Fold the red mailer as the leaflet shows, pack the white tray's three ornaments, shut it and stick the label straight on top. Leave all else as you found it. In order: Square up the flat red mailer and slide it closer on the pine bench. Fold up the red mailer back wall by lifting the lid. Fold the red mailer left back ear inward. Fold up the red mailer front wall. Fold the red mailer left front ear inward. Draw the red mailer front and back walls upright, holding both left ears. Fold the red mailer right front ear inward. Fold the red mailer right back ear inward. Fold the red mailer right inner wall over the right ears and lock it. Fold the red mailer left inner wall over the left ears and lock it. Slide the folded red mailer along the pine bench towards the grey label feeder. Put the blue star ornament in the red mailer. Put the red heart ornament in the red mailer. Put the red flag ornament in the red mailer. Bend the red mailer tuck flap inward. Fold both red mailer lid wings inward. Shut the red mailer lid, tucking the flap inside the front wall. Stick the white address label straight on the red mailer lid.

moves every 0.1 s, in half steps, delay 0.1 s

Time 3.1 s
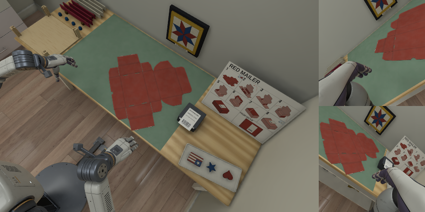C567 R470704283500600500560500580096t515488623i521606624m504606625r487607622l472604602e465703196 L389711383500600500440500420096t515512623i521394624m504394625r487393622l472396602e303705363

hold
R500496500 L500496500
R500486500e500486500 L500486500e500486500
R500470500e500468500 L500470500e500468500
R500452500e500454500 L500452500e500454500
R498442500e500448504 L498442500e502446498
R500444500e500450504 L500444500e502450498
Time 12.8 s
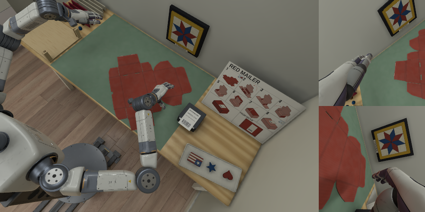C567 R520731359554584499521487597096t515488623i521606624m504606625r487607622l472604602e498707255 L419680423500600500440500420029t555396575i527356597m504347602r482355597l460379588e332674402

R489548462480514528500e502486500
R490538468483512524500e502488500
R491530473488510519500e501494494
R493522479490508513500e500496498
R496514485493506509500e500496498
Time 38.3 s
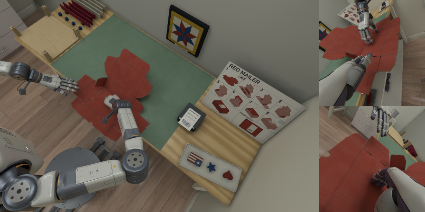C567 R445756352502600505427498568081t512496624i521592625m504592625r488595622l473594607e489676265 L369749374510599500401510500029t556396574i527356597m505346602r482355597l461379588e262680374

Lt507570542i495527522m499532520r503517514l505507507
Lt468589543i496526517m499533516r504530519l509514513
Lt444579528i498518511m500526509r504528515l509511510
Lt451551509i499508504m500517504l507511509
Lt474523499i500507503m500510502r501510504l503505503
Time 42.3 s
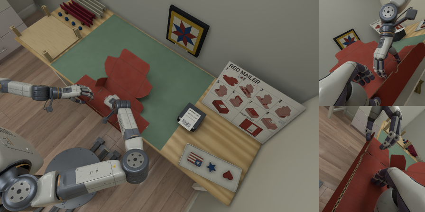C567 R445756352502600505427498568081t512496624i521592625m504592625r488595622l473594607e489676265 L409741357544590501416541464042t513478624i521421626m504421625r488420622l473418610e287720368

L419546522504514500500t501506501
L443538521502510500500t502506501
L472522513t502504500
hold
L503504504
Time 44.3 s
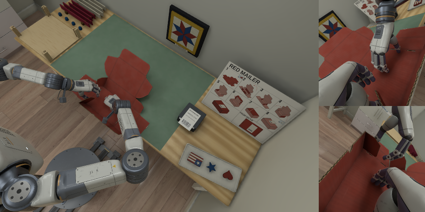C567 R445756352502600505427498568081t512496624i521592625m504592625r488595622l473594607e489676265 L417744364513599497407511466045t514486625i521426626m504426625r488426622l473424610e309710382

L509524459502492502500t502506500i500494500m500494500r500494500l500494500
L511478495508504499500
L511444528518516500500t503504500
L501436538528528499500t502501500
L490452535536536500500t501498500i500499500
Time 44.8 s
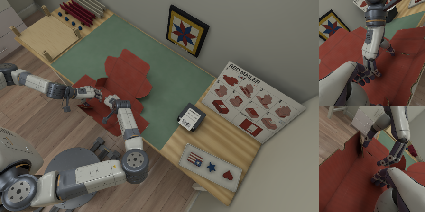C567 R445756352502600505427498568081t512496624i521592625m504592625r488595622l473594607e489676265 L420743358512599502407512464058t515493625i521421626m504420625r487420622l473418610e316713380

L480470534542542499500t500495500e464450528
L476482531546544500500t499494500e455452525
L474492533546546500500
L476498531546548500500
L478506528546548500500
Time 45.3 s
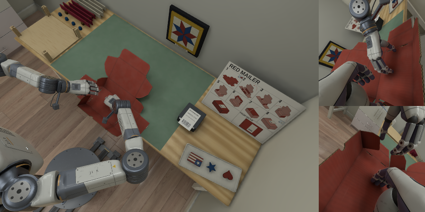C567 R445756352502600505427498568081t512496624i521592625m504592625r488595622l473594607e489676265 L416735366518593531402518501053t515488625i521420626m504420625r487419622l473418610e308702386

L483514522546546500500
L486528518546546500500
L490542515548548500500
L491558507550548500500
L496558501540540499500
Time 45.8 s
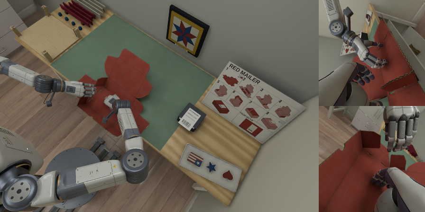C567 R445756352502600505427498568081t512496624i521592625m504592625r488595622l473594607e489676265 L412738371535576555411509545052t515487625i521420626m504420625r487419622l473418610e297696387

L498540500524524499500
hold
hold
hold
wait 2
L503500504
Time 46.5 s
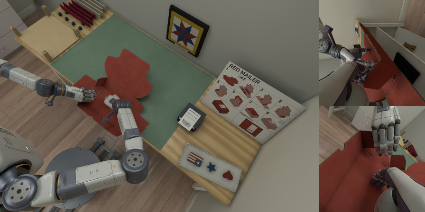C567 R445756352502600505427498568081t512496624i521592625m504592625r488595622l473594607e489676265 L411744371547564561421500561052t515487625i521420626m504420625r487419622l473418610e295697386

hold
hold
hold
L500524496
L500542488
L503552488
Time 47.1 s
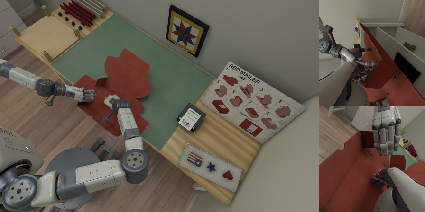C567 R445756352502600505427498568081t512496624i521592625m504592625r488595622l473594607e489676265 L411745371547564561421500561052t515487625i521420626m504420625r487419622l473418610e295698386

L510544501
L520532517498502502500
L527524528
L535512539498500502500
L535510545496500503500
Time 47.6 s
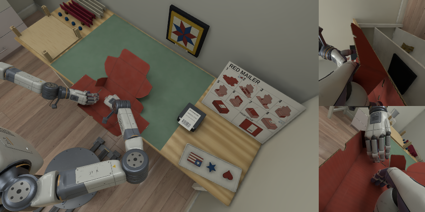C567 R445756352502600505427498568081t512496624i521592625m504592625r488595622l473594607e489676265 L413753371547565560421500562052t515487625i521420626m504420625r487419622l473418610e297702384

L533508542496500503500
L526512533e527482513
L516520520e516496504
L508528513e506506499
L503528508e503514494
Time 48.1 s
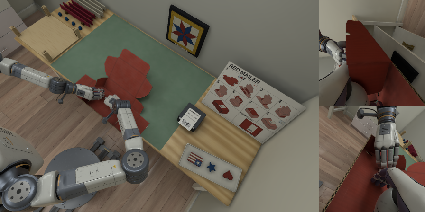C567 R445756352502600505427498568081t512496624i521592625m504592625r488595622l473594607e489676265 L420755378546567559421500562052t515487625i521420625m504420625r487419622l473418610e304699387

Le500512496
Lt500499500
Li502499500
Li503499500
R500526496 Li503499500
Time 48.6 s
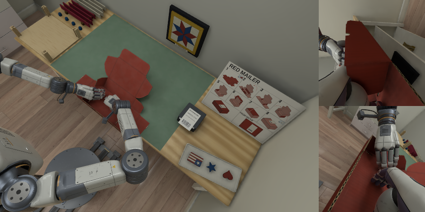C567 R445756352503600505427498568081t511496624i520592625m504592625r488595622l473594607e489677265 L420755378547567557421501562052t515487625i519420625m504420625r487419622l473418610e304699387

R500490496t504503501i501502501m500503501r500501500l499502499
R503450494t504501501i501504501m500504501r500502500l499503499 Lt501499499
R511426495500504504500t502498500i500504500m500504500r500503500l499504498e511456473 Li504499501
R523424491501510508500
R549436478504522517500i500501500 Li504498502
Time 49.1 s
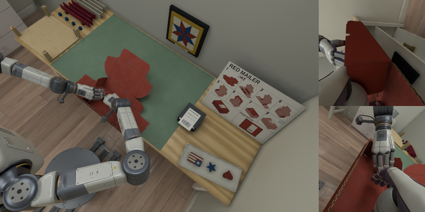C567 R446748351502600504427499568083t515498624i521596626m504596626r488597622l472595607e490673263 L420755378547568557422502562051t515486624i519420624m504420625r487419622l473418610e304699387

R576438469507532523500 L497524506503498504500t500501500i505499501
R600442460508544529500 Li505499501
R608446459510550533500 Lt499501501
R605452469508552533500e496500401 Li506499501
R595458480506552531500t500506500i500496500m500495500r500495500l500497501e494494423 Li506498501
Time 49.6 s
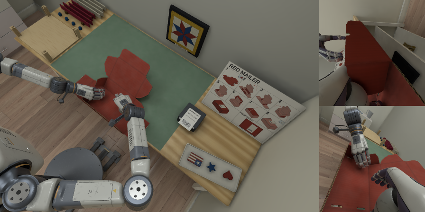C567 R462733343485598512450482585086t515496624i521597626m504597625r488598622l473595607e492671241 L420755378547567557422502562052t516487624i520420625m504420625r487419622l473418610e303699387

R572468501503548527500e495490457 Li506498501
R556474521499544524500t500506500m500495500r500495500e499490490 Li506498501
R552476553493546525500t500504500i500496499m500496500r500496500e505480527
R561476578491552527500i500496500 Li506498501
R569480595489554527500t500503500i500501500m500499500
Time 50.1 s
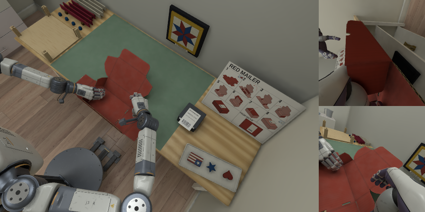C567 R478724344471593522492474596074t515503624i521592626m504591625r488592622l473588609e492668232 L420755378547567558421502562052t515487625i520420626m504420625r487419622l473418610e303699387

R574484604489552527500t500501500i500499500m500499500r500499500
R575486608489548525500e497476602
R573490608491544521500e493480608
R563496596492536515500e488486597 Li506498501
R548506585493526511500e483496587 Li506497500
